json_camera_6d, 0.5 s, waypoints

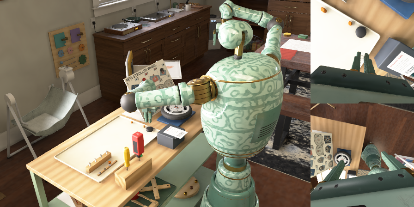R 423 -365 1919, 3 88 47, 98 8 -20, 110. L -39 97 1810, 2 88 47, 93 16 -34, 11. Base. Camera 1050, -3 -88 -47
{"right": {"position": [0.423, -0.365, 1.919], "rotation": [0.214, -0.469, 0.857, 0.976, 0.076, -0.202], "gripper": 0.110}, "left": {"position": [-0.039, 0.097, 1.810], "rotation": [0.373, -0.439, 0.817, 0.928, 0.157, -0.339], "gripper": 0.011}, "base": [0.000, 0.000, 0.000]}

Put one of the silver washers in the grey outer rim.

{"right": {"position": [0.423, -0.365, 1.919], "rotation": [0.214, -0.468, 0.857, 0.976, 0.076, -0.202], "gripper": 0.110}, "left": {"position": [0.075, 0.026, 1.951], "rotation": [0.213, -0.467, 0.858, 0.977, 0.088, -0.195], "gripper": 0.009}, "base": [0.000, 0.000, 0.000]}
